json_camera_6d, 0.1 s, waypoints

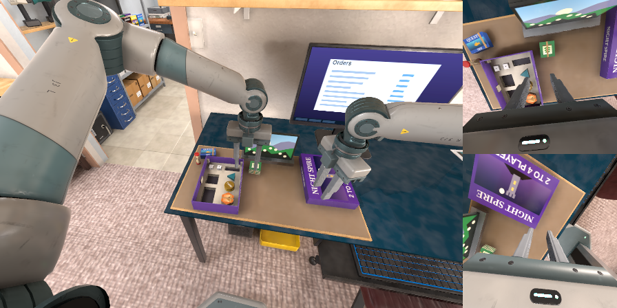R 282 110 558, 0 72 70, 17 69 -70, 36. L 53 38 639, 0 72 69, 99 12 -12, 55. Base. Camera 587, 0 -71 -70
{"right": {"position": [0.282, 0.110, 0.558], "rotation": [0.985, -0.121, 0.124, 0.174, 0.688, -0.705], "gripper": 0.036}, "left": {"position": [0.053, 0.038, 0.639], "rotation": [0.170, -0.683, 0.711, 0.985, 0.119, -0.122], "gripper": 0.055}, "base": [0.000, 0.000, 0.000]}

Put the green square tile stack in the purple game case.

{"right": {"position": [0.281, 0.110, 0.557], "rotation": [0.985, -0.121, 0.124, 0.174, 0.688, -0.704], "gripper": 0.036}, "left": {"position": [0.082, 0.013, 0.672], "rotation": [0.138, -0.692, 0.709, 0.990, 0.097, -0.097], "gripper": 0.056}, "base": [-0.001, -0.001, 0.000]}
